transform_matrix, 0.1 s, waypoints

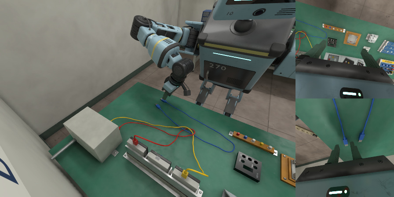R 423 -213 50, -5 -34 -94, 99 -15 0, 34. L 443 289 286, 0 0 -100, 0 100 0, 110. Base. Camera 936 49 536, -60 -46 -66, -58 81 -4
right matrix: 0.138 0.989 -0.046 0.423 0.928 -0.145 -0.342 -0.213 -0.346 0.004 -0.938 0.050; gripper: 0.034
left matrix: -1.000 -0.001 0.001 0.443 -0.001 1.000 0.000 0.289 -0.001 0.000 -1.000 0.286; gripper: 0.110
base: 0.000 0.000 0.000

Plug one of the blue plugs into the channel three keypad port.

right matrix: 0.124 0.991 -0.041 0.422 0.931 -0.131 -0.340 -0.223 -0.342 0.004 -0.940 0.020
base: 0.001 0.000 0.001
